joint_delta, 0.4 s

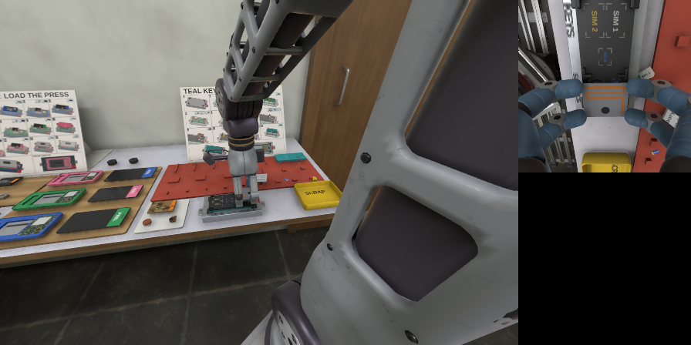R joints 14 -8 133 0 55 15, 615 -77 47, -1 0 -100, 87 -50 -1, 42, tips 19 -29 131, 18 30 131, -18 29 130, -18 -28 131. Torso joints 157. Base. Head -41 34. Camera 313 132 368, 63 -54 -56, -66 -76 0

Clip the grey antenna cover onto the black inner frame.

R501501503504495504485t500512495i500484493m500484494r500514494 B500500500
